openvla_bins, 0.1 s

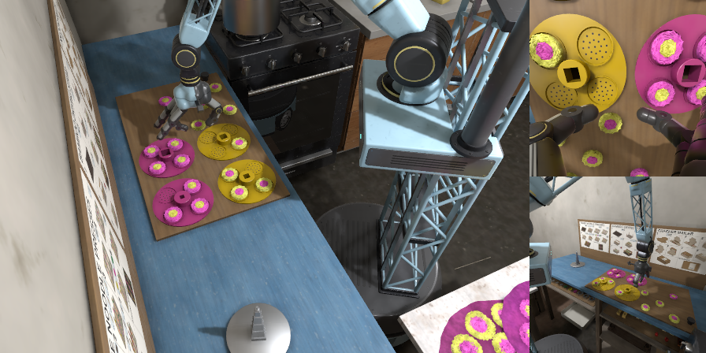R -227 -170 1336, -2 67 74, -94 23 -23, 57, tips 0 -41 164, 30 124 157, 0 39 166, -30 124 157. Base. Camera 947, -1 -66 -75

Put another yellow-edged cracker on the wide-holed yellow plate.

127 113 140 128 125 124 95 128 128 128 128 128 128 128 128 128 128 128 128 128 128 128
